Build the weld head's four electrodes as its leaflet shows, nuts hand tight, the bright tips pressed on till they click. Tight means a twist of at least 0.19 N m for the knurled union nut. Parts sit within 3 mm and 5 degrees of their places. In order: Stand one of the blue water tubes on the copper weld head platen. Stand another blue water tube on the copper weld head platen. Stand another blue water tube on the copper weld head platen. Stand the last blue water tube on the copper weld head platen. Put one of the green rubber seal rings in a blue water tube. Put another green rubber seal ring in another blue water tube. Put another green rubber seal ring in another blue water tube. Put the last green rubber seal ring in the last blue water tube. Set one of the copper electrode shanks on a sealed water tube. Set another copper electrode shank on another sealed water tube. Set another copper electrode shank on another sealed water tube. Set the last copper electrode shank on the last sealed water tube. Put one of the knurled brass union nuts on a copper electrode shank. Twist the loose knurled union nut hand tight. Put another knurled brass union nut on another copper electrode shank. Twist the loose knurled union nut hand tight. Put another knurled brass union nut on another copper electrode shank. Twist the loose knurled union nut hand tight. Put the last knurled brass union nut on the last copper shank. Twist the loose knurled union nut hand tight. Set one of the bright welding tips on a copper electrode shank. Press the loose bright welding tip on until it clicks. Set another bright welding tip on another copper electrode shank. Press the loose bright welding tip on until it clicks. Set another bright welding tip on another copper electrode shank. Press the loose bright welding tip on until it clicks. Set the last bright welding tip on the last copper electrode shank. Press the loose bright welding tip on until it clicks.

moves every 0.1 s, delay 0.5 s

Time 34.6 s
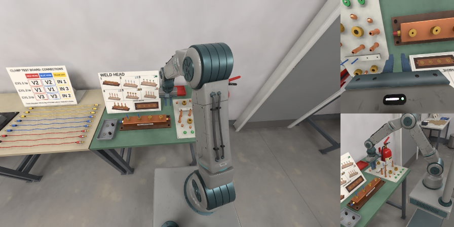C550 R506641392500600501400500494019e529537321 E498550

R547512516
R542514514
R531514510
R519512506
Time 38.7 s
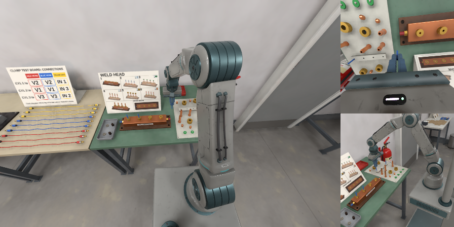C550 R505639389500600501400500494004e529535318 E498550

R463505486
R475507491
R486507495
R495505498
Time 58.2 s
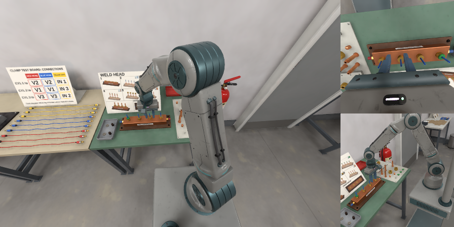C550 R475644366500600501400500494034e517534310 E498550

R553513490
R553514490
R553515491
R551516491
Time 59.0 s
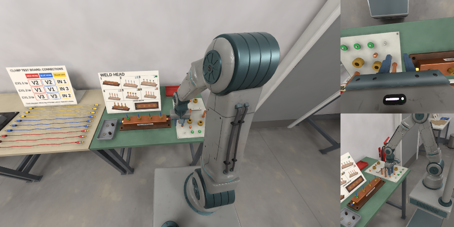C550 R521655357500600500400500494034e533528303 E498550

R506506499
hold
hold
hold
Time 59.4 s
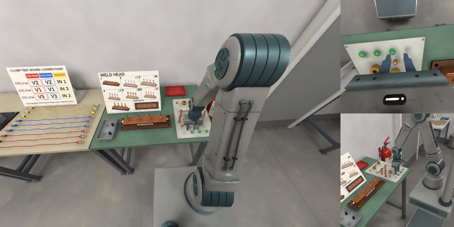C550 R539662353500600500400500494034e540529306 E498550

R499508501
R499516501
R500513500
R500506500
hold
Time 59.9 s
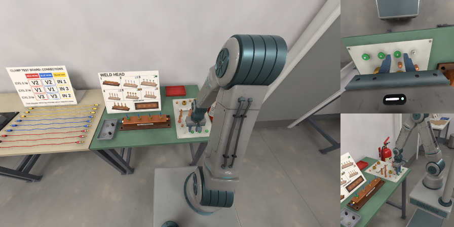C550 R542664353500600500400500494034e542530309 E498550

hold
R500500500500500500466
hold
hold
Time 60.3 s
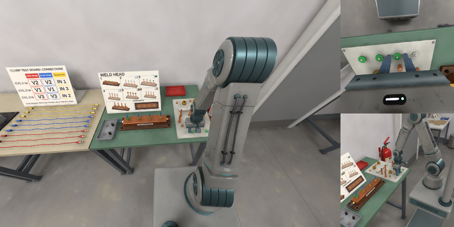C550 R542669353500600500400500494034e542532313 E498550

hold
R500498500
R500492500
R499485500
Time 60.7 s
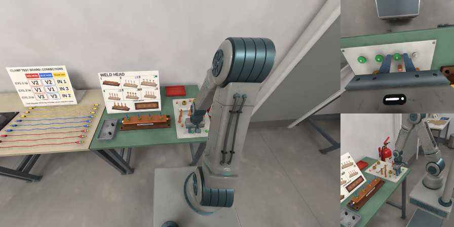C550 R542669353500600500400500494023e542532313 E498550

R491480502
R480477505
R466477508
R457479510
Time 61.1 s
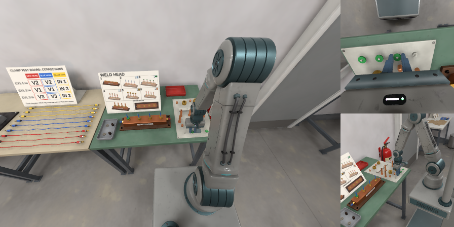C550 R542669353500600500400500494021e542532313 E498550

R452482511
R451483512
R450485511
R450486511
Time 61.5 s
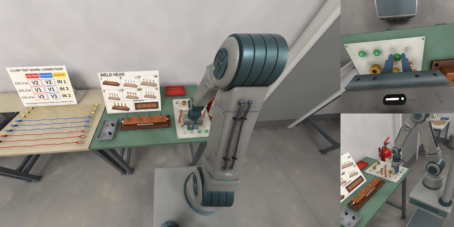C550 R536660355500600501400500494021e540529306 E498550

R450487512
R449487512
R449488512
R449489511
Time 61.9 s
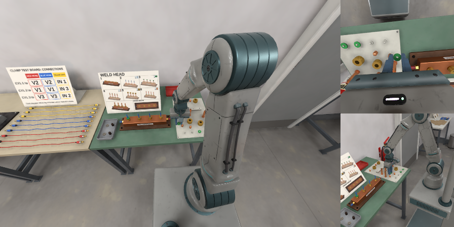C550 R513651360501600500400501494021e531528304 E498550

R449490512
R449491512
R449493512
R449494511
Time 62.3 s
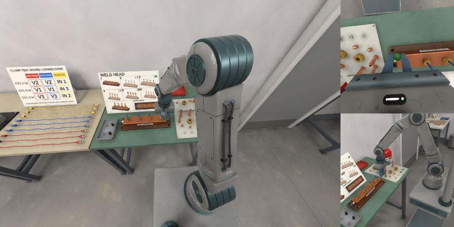C550 R491645365501600500400501494021e524530307 E498550

R453497511
R460501509
R473505506
R485506503
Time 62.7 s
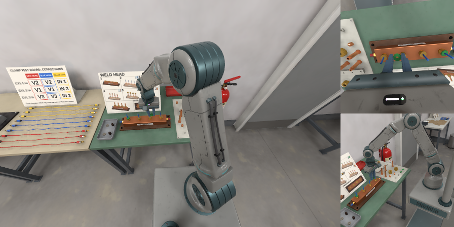C550 R472642370500600500400500494021e517534311 E498550

R494504502
hold
hold
hold
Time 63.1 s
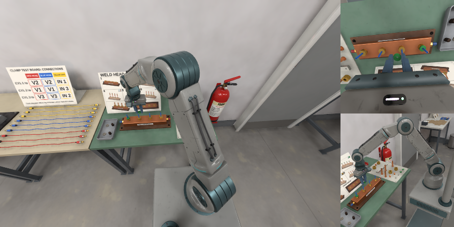C550 R453641374500600500400500494021e507541317 E498550

hold
R501504500
R501508500
R500510500
R500508500
